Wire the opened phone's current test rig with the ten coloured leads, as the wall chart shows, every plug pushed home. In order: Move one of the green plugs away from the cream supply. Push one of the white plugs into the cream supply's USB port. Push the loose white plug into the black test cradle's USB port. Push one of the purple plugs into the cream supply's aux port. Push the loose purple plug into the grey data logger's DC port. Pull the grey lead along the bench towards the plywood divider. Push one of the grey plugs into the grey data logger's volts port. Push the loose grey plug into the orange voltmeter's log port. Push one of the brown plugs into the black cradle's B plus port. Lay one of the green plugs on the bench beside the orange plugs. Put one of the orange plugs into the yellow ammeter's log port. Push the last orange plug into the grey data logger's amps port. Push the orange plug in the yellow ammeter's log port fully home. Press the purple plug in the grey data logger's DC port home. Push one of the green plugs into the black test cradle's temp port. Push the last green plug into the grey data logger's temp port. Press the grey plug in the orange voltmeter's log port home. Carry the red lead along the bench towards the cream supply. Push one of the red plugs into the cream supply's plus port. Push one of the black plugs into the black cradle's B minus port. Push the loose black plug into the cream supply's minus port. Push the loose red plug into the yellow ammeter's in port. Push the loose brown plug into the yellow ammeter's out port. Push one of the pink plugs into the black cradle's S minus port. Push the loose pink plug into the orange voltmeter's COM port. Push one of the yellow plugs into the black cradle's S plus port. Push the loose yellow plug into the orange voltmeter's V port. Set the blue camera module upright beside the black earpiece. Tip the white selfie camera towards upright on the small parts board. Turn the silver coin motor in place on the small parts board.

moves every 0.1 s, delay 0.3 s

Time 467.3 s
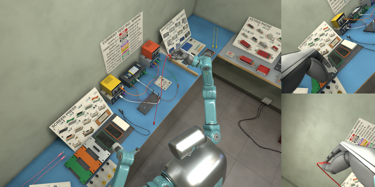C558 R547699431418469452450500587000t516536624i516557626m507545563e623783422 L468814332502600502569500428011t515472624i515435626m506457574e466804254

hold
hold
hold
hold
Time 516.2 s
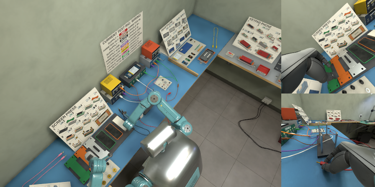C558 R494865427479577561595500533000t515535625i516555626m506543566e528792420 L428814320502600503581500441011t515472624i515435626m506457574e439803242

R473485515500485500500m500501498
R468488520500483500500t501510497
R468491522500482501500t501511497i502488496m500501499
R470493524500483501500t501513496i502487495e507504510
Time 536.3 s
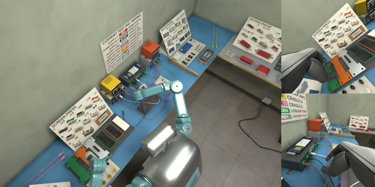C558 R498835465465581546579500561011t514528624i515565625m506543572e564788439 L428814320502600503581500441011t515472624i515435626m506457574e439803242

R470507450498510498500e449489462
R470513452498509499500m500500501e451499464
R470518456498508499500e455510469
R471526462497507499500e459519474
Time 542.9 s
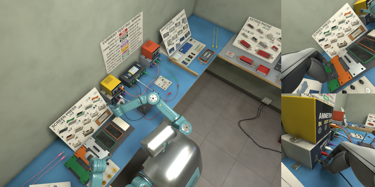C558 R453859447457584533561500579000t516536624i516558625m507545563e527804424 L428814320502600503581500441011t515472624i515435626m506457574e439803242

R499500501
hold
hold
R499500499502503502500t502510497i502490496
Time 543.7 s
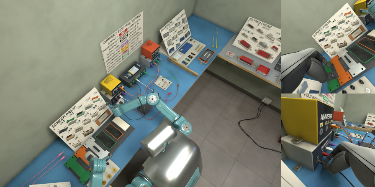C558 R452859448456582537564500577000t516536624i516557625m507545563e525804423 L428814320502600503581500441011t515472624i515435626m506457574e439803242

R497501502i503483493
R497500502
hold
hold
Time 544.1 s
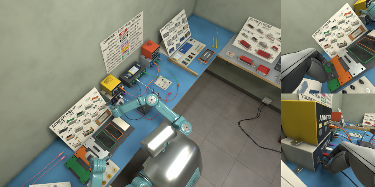C558 R451859448455581539565499576000t515537624i516557625m507545563e524805422 L428814320502600503581500441011t515472624i515435626m506457574e439803242

hold
R499500500
hold
hold
R498500501
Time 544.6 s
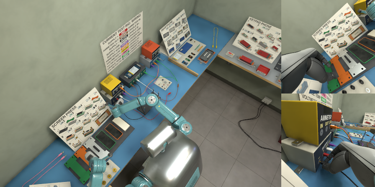C558 R451859448455581539565499576000t516537624i516557625m507545563e524805422 L428814320502600503581500441011t515472624i515435626m506457574e439803242

hold
hold
hold
R497500502t504523490i504477489
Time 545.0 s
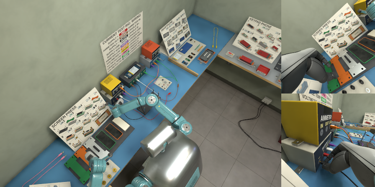C558 R451859448456581539565499576000t516537624i516557625m507545563e524805422 L428814320502600503581500441011t515472624i515435626m506457574e439803242

R495500503t505524489i505475488
R493500504
R492500504
R492500505
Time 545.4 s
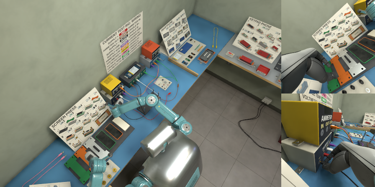C558 R450859449456581539565499576000t515538624i517557625m507545563e524805422 L428814320502600503581500441011t515472624i515435626m506457574e439803242

R491501505
R492501505
Rt505523490
hold
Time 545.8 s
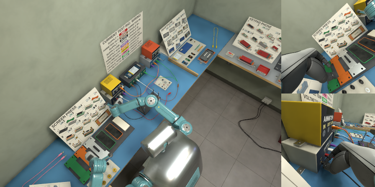C558 R449858450456581539565499576000t513538623i516558625m507545563e523806421 L429813320502600503581500441011t515472624i515435626m506457574e439803242

hold
R500501501t503512496i502486495 L503503507502500499500
R503500500t501500500i500499500 L509505515504500497500
R503500500t500499500i500501500 L517507527506501495500
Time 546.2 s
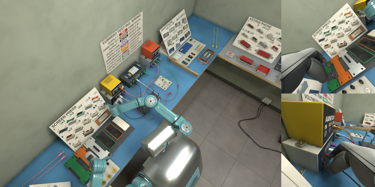C558 R449858450456581539565499576000t512539623i516558625m507545563e522806421 L429814320502600503581500441011t515472624i515435626m506457574e439803242

R503499499t500499500i500502500 L523509537509501493500
R505493497t500499499i500502499 L529512544512501491500
R510486494499498500500t500498500i500503500 L532514548513501490500e492493521
R519479492500494498500t501494500i499505500m500498503 L534514550513502490500e491493524
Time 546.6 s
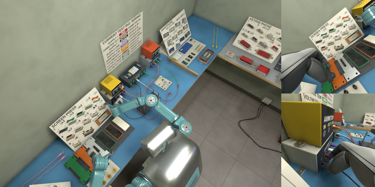C558 R449858450455581538565499576002t513536624i516560625m507545563e524805422 L435816331508599511580500440011t515472624i515435626m506457574e437802247

R528475492500489495500m500498505 L534514551514502490500e492493528
R537475494500482491500t502495501m500499507 L534515551514501489500e490497531
R544475496500477489500m500500504 L533515551514501489500
R550473497500473488500 L531513548513501491500
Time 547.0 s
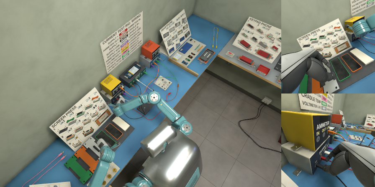C558 R457850447455582535558498581008t514531624i515564625m507543565e532797426 L450822352523593529579500439011t515472624i515435626m506457574e434799257

R553472496500470486500m500500502 L528512542511501492500
R554472496501469486500 L521509531509501494500
R553472495500469486500m500500502 L513505520506501496500
R553471495500469486500m500500502e569517513 L506502510503500498500
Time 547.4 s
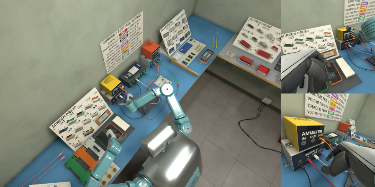C558 R477840444459589519523490597011t515529624i515565625m507543569e558788436 L463827373535583543578500437011t515472624i515435626m506457574e430799273

R553471495500469486500m500500502e565529512 L502501504502500499500
R554472496501469485500m499500502e557528505
R553472495501469486500m499500502e548526500
R551473495501471486500m500501502e538521497
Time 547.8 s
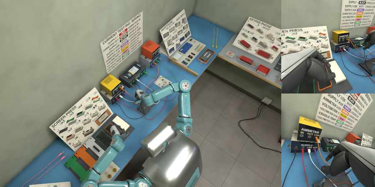C558 R503826441475597503471489595010t515529624i515565625m507543572e587793442 L467829379539579548577500437011t515472624i515435626m506457574e429801278

R546476497500474487500e529516496
R534481497500479490500m500501501e518511497
R523487498500486493500
R512494499499493496500
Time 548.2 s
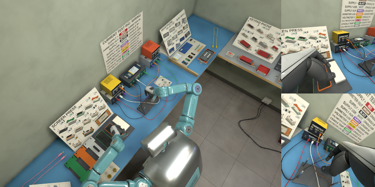C558 R522817439491600499438495579011t515529624i515565625m506543574e605802441 L467829378539579548577500437011t515472624i515435626m506457574e429801278

hold
hold
hold
B499497499
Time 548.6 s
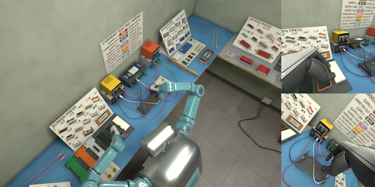C558 R529814438497600497428500570011t515529624i515565625m506544574e608804440 L467829378539579548577500437011t515472624i515435626m506457574e429801278

B499491496
B500481491
L501500501 B500470486
B499460482
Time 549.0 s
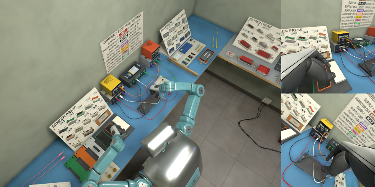C558 R530814439498600497429500570011t515529624i515565625m506544574e609804441 L468829380539579548577500436011t515472624i515435626m506457574e430801280

B498452479
B498446476
B498441473
B498436471
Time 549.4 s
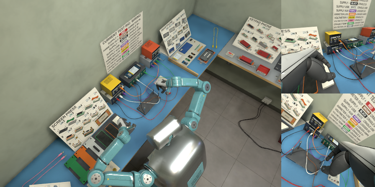C558 R549814453498600497433500574011t515529624i515565625m506544574e627804451 L484829397542579546574500432011t515472624i515435626m506457574e440801299

B497434469
B497433469
B497434470
B498436471
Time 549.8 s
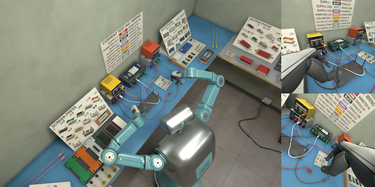C558 R581814475497600497439500579011t515529624i515565625m506544574e659804465 L511829424545579542567500426011t515472624i515435626m506457574e459801330

B498440472
B498445475
B498452478
R499499499 B499460482
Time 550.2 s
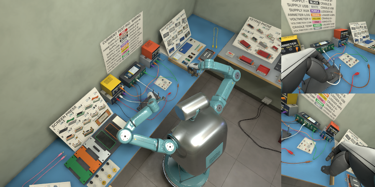C558 R619814495497600498447500585011t515529624i515565625m506544574e693804477 L545829452549579537560500420011t515472624i515435626m506457574e481801360

B499469486
B500479490
B500489495
hold
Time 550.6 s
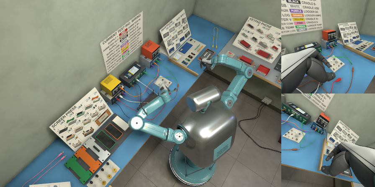C558 R639814504497600498452500587011t515529624i515565625m506544574e715804483 L563829464551579535556500417011t515472624i515435626m506457574e497801379

hold
hold
hold
hold
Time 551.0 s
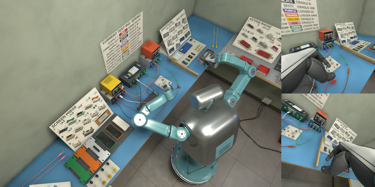C558 R642814505497600498452500588011t515529624i515565625m506544574e718803484 L565829466551579534555500417011t515472624i515435626m506457574e499801381

hold
L501509500
L502520499500499500500
L504535499500498500500
L506546498500497500500
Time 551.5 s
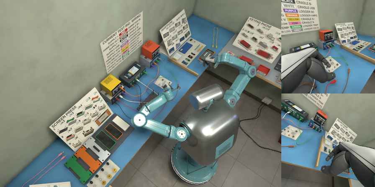C558 R642814505497600498452500588011t515529624i515565625m506544574e718803484 L566829466551579534555500417011t515472624i515435626m506457574e499802381

L507552498
L506550498500498500500e500526513
L505540498500498500500
L503526499500498500500
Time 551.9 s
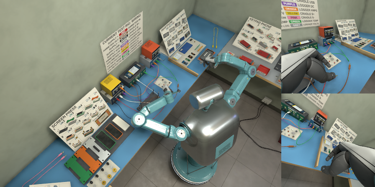C558 R642814505497600498452500588011t515529624i515565625m506544574e718803484 L567845465550579536558500418011t515472624i515435626m506457574e498811386

L502513499
L501504500
L500501500
hold
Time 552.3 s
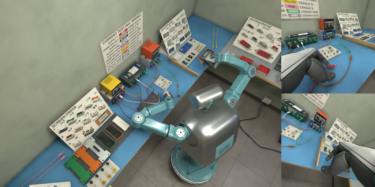C558 R642814505497600498452500588011t515529624i515565625m506544574e718803484 L569860465549579537560500420011t515472624i515435626m506457574e498818389

hold
hold
hold
L499500500
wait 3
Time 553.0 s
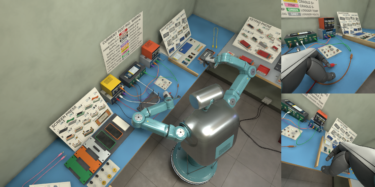C558 R642814505497600498452500588011t515529624i515565625m506544574e718803484 L569860465549579537560500420011t515472624i515435626m506457574e498818389

L498500506500502500500
L495501513500505500500
L492503519499508500500
L491505522500509500500
L494508517500507500500
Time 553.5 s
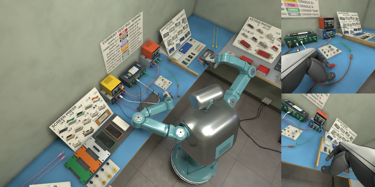C558 R642814505497600498452500588011t515529624i515565625m506544574e718803484 L569860466550579536558500419011t515472624i515435626m506457574e498818388

L498511510500504500500
L501510505
L502509502
hold
